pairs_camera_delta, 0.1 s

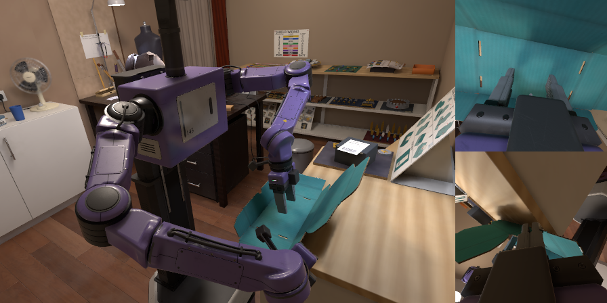R 171 263 650, 37 24 90, -62 78 5, 5. L 183 159 851, 21 91 36, -54 41 -73, 59. Base. Camera 573, -7 -89 -44

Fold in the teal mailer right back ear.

R: position x=+5 y=+2 z=+2 rotation rx=-11.6 ry=-1.9 rz=-13.6 grip=-5 | L: position x=+8 y=+14 z=+2 rotation rx=+0.5 ry=+0.0 rz=+1.0 | base forward=+0 left=+0 turn_left=+0.0
